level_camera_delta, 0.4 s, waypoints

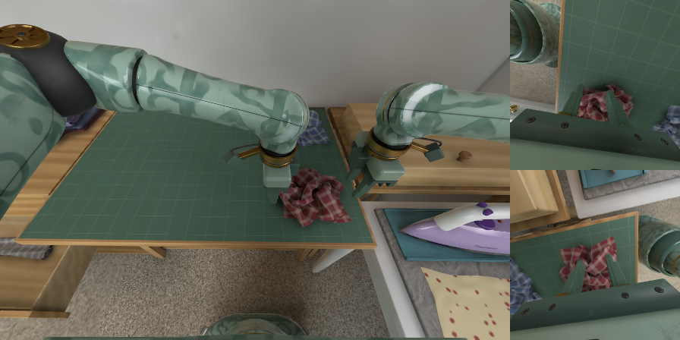R 242 382 258, -1 100 0, 1 1 -100, 38. L 41 387 245, 0 100 0, 1 0 100, 41. Base. Head 0 52. Camera 1282, 0 78 62, 100 0 0

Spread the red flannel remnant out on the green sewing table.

R500508526500449500500 L500500500 B500500500 E500500
